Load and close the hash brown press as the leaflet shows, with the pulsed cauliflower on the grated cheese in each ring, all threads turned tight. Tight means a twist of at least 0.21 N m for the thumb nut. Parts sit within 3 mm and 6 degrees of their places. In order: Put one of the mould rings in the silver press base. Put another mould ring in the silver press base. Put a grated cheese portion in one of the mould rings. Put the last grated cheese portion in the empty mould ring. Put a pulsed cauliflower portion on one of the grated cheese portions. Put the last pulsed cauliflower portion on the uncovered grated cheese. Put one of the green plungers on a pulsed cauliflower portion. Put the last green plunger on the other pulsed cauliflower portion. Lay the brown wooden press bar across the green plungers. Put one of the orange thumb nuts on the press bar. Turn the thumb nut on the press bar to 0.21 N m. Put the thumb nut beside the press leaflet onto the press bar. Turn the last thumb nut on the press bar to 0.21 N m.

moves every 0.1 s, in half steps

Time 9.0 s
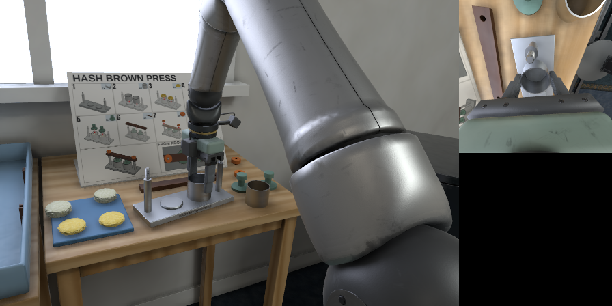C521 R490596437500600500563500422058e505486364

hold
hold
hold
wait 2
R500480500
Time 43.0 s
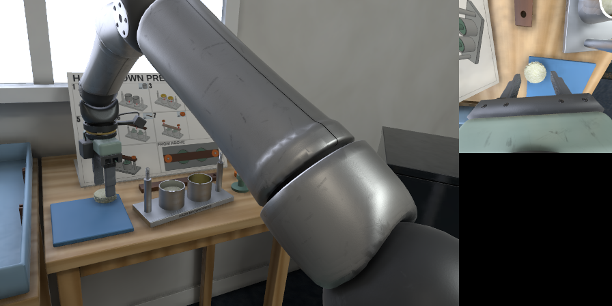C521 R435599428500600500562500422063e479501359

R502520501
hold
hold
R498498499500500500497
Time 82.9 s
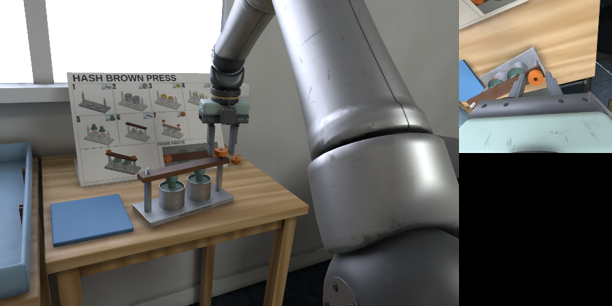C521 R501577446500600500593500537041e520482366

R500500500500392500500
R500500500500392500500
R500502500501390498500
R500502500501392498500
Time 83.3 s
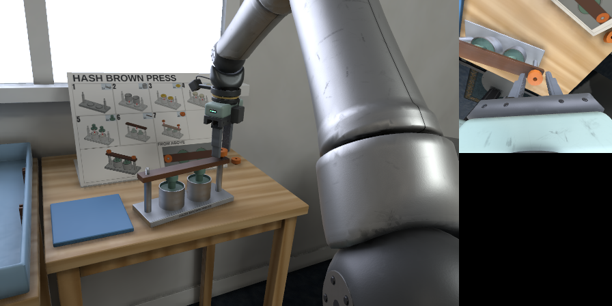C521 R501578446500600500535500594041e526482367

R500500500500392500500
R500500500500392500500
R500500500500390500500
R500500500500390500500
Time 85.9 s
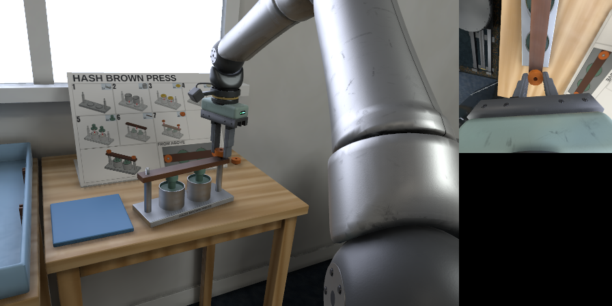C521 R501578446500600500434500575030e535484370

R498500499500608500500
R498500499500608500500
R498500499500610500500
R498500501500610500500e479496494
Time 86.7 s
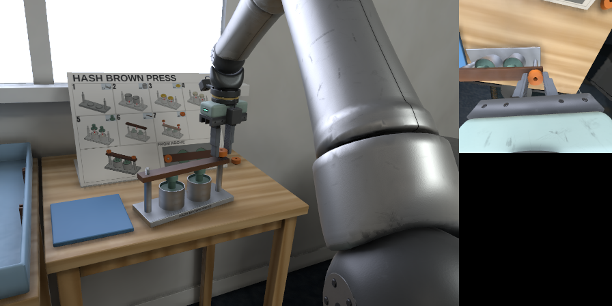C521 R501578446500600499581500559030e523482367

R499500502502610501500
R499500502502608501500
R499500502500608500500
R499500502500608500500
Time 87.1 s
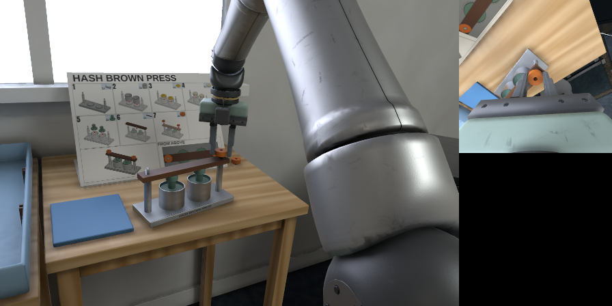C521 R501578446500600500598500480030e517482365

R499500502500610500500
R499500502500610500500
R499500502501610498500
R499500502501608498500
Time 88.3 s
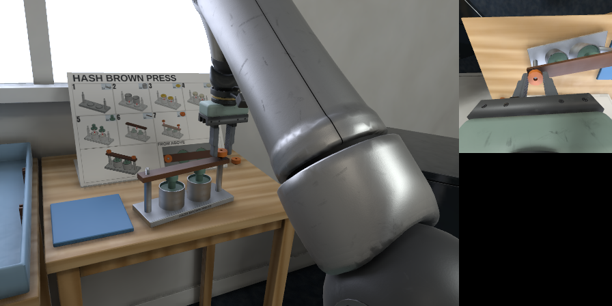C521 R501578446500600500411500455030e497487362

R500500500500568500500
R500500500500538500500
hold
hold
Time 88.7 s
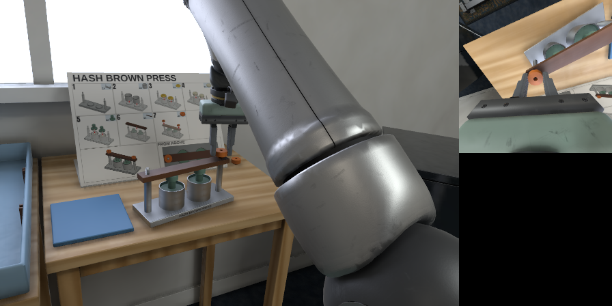C521 R501578446500600500402500478030e495488361

R500500500500500500512
hold
R500500500500496500500
R500500500500474500500
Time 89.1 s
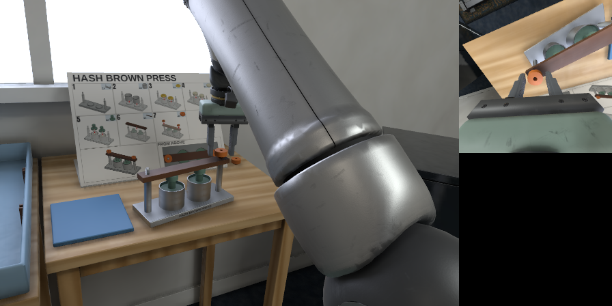C521 R501578446500600500403500474042e495488361

R500500500500450500500
R502500501500422500500
R500500500500400500500
R500500500500394500500
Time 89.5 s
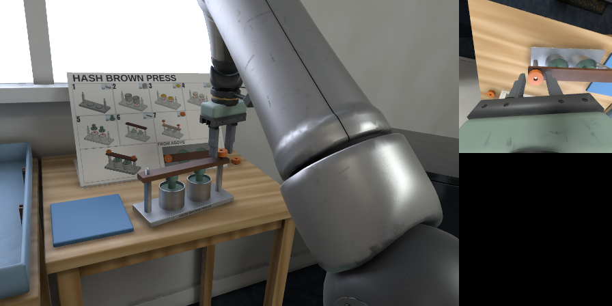C521 R501578446500600500438500422042e499486362

R500498500500392500500
R500500500500390500500
R500500500500390500500
R500500500500392500500
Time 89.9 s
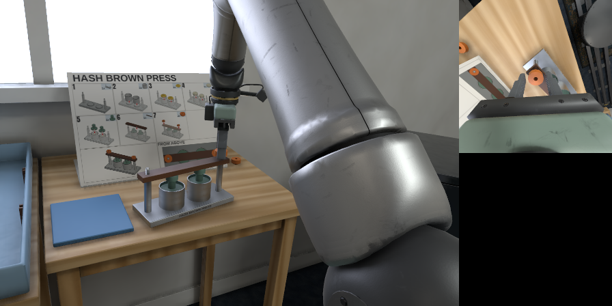C521 R501578446500600500516500401042e506484363

R500500500500392500500
R500500500500390500500
R500500500500390500500
R500500500500392500500
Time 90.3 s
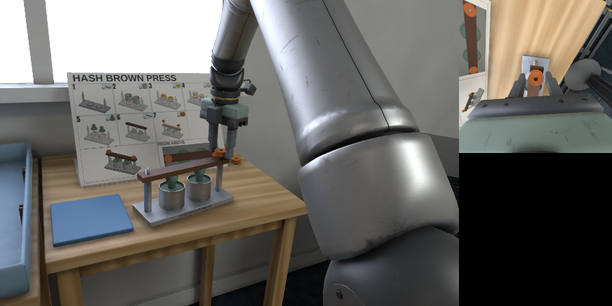C521 R501578446500600500584500446042e512482364

R500500500500392500500
R500500500500390500500
R500500500500390500500
R500500500500392500500
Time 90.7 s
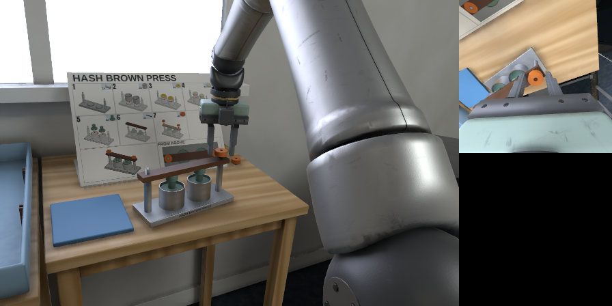C521 R501578446500600500597500526042e519482366

R500500500500392500500
R500500500500392500500
R500500500500392500500
R500500500501390498500
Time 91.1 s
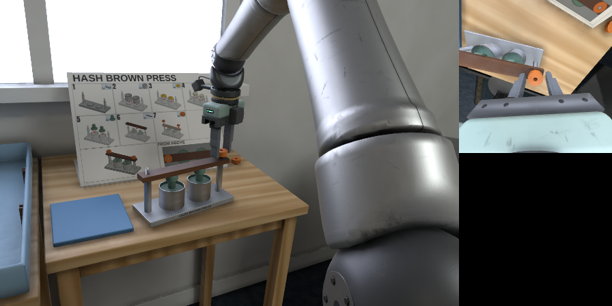C521 R501578446500600500547500589042e525482367

R500500500501390498500
R501500498500392500500
R500500500500392500500
R500500500500392500500
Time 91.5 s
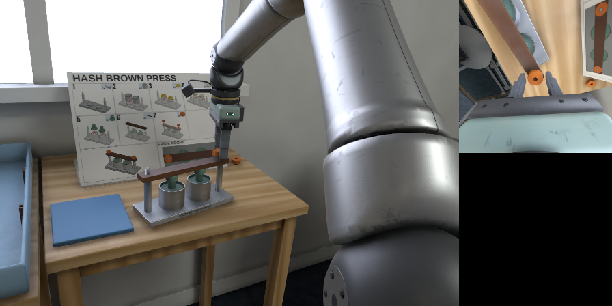C521 R501578446500600500466500594042e531483369

R500500500500392500500
R500500500500390500500
R500502500500390500500
R500500500500392500500
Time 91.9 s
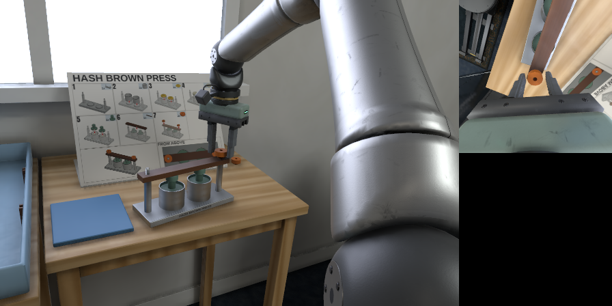C521 R501578446500600500407500537042e537485370

R500500500500396500500
R500500500500412500500
R500500500500436500500
R500500500500466500500
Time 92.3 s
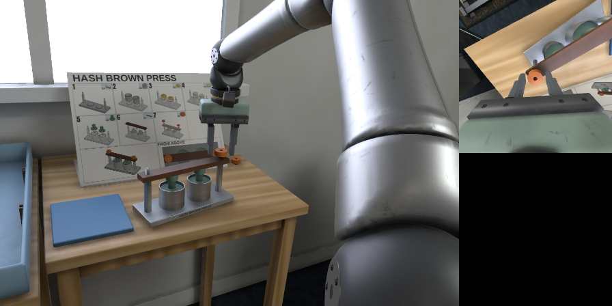C521 R501578446500600500402500480042e542487372

hold
R500500500500498500500
R500500500500500500460
R500500500500500500460
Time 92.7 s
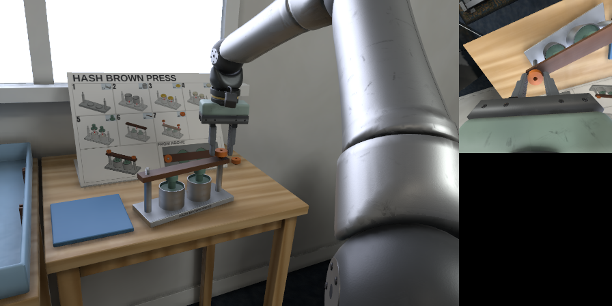C521 R501578446500600500403500478030e542488372

R500500500500500500467
hold
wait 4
R500500500500526500500
R500500500500554500500
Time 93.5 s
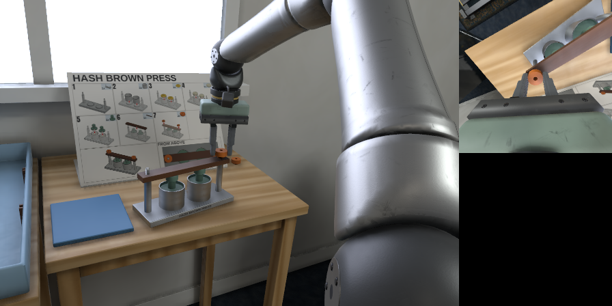C521 R501578446500600500400500491030e542487372

R500500500500580500500
R500500500500598500500
R498500499500606500500
R498500499500610500500
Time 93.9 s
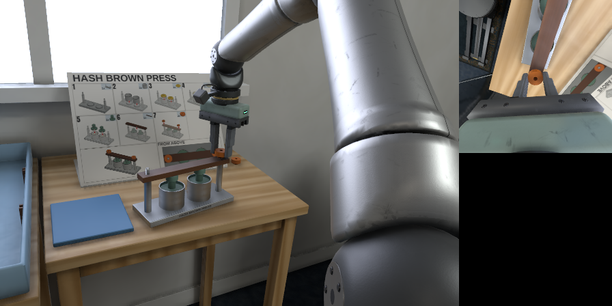C521 R501578446500600500421500561030e536485370

R498500499500610500500
R498500499500608500500
R498500499500608500500
R498500499500610500500
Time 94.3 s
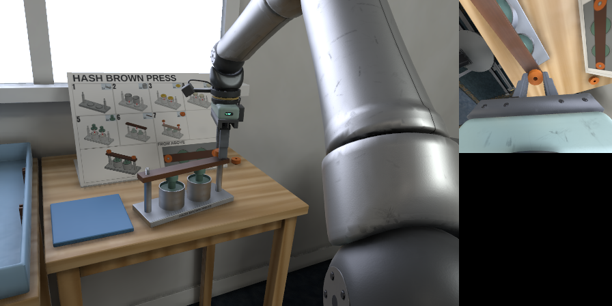C521 R501578446500600500492500600030e530483368

R498500501502610501500
R498500501502608501500
R498500501500608500500
R498500501502610501500
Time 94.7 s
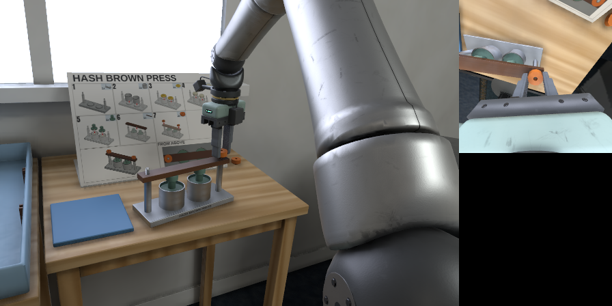C521 R501578446500600500568500573030e524482367

R498500501502610501500
R499500502500608500500
R499500502500608500500
R499500502502610501500
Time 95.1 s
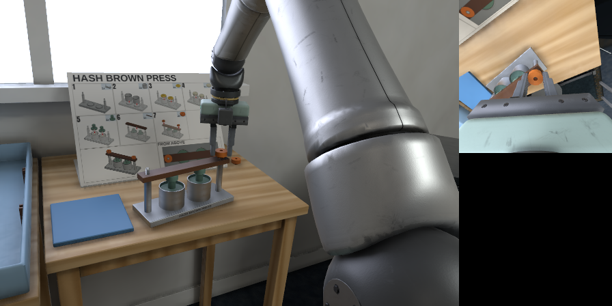C521 R501578446500600500600500499030e517482365

R499500502500610500500
R499500502500608500500
R499500502500608500500
R499500502500610500500
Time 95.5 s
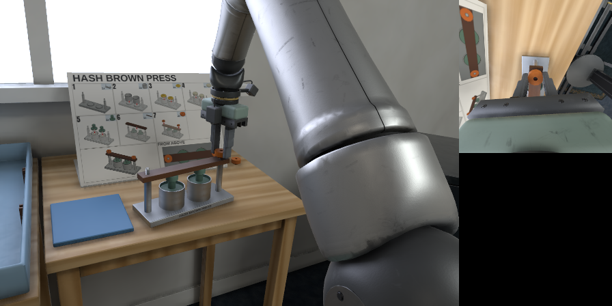C521 R501578446500600499566500425029e511483364

R499500502501610498500
R499500502501608498500
R500500500501608498500
R500500500500610500500
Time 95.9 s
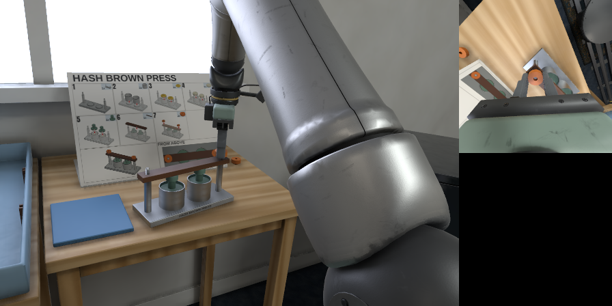C521 R501578446500600500489500401029e504484363

R500500500500610500500
R500500500500608500500
R500500500500608500500
R500500500500606500500
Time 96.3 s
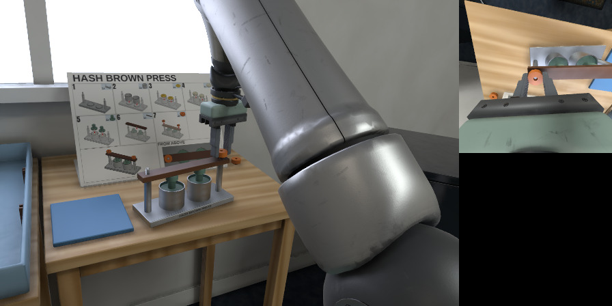C521 R501578446500600500419500441029e498487362

R500500500500588500500
R500500500500564500500
R500500500500536500500
hold
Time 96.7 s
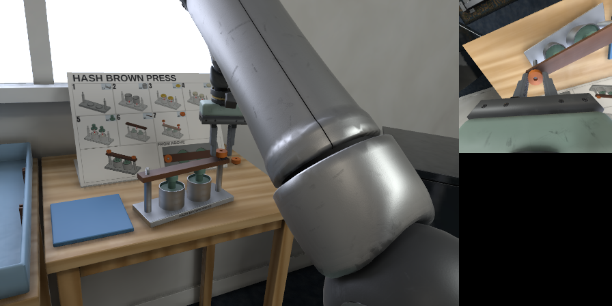C521 R501578446500600500402500478029e494489361

hold
R500500500500500500512
hold
hold
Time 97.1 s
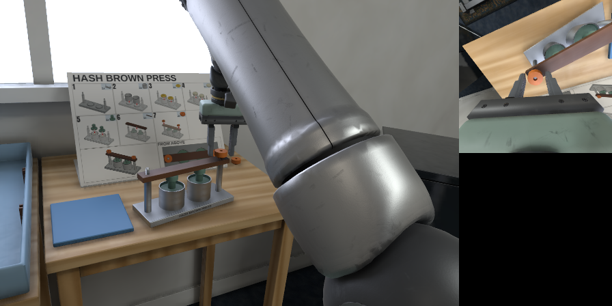C521 R501578446500600500402500478041e494489361

hold
R500500500500494500500
R500500500500474500500
R500500500500450500500
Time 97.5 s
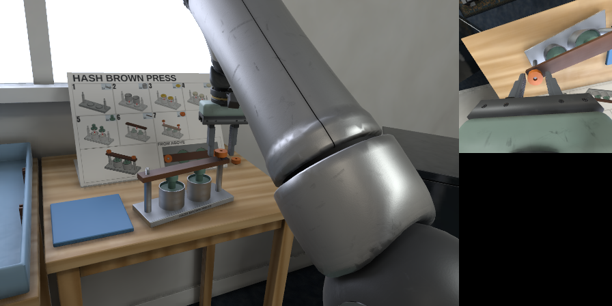C521 R501578446500600500406500465041e495488361

R500500500500422500500
R500500500500402500500
R500500500500394500500
R500500500500392500500
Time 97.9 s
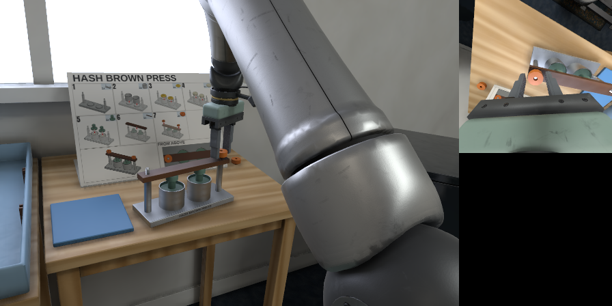C521 R501578446500600500455500411041e500486362

R500500500500390500500
R500500500500390500500
R500500500500392500500
R501500498500392500500
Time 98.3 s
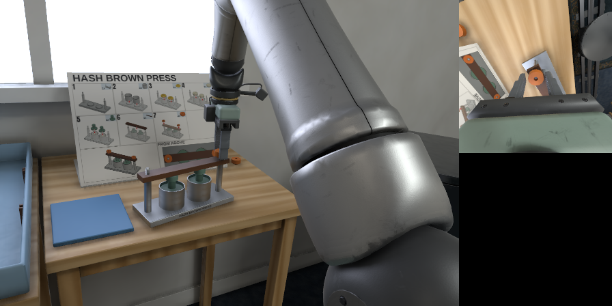C521 R501578446500600500536500407041e507484363

R500500500500390500500
R500500500500390500500
R500500500500392500500
R500500500500392500500
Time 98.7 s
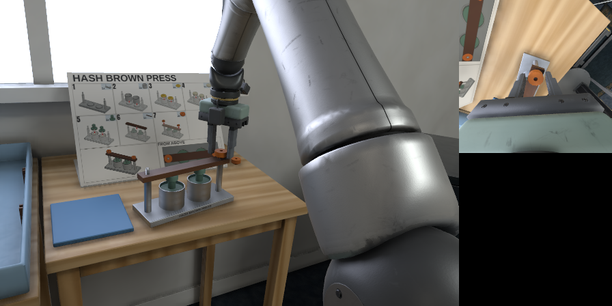C521 R501578446500600500593500464041e513482364

R500500500500390500500
R500500500500392500500
R500500500500392500500
R500500500500390500500
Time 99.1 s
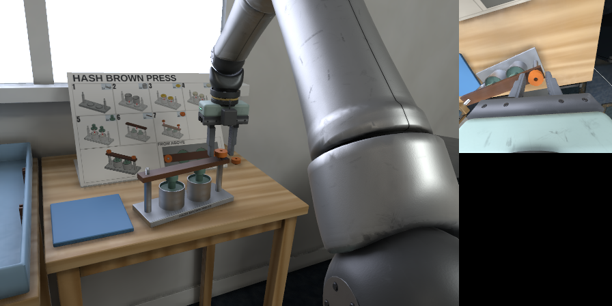C521 R501578446500600500589500545041e519482366

R502500501500390500500
R500500500500392500500
R500500500500392500500
R500500500500392500500
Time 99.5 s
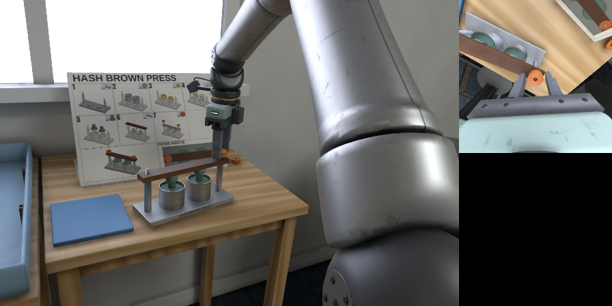C521 R501578446500600500527500596041e526482367

R500500500500392500500
R500500500500390500500
R500500500500390500500
R500500500500392500500
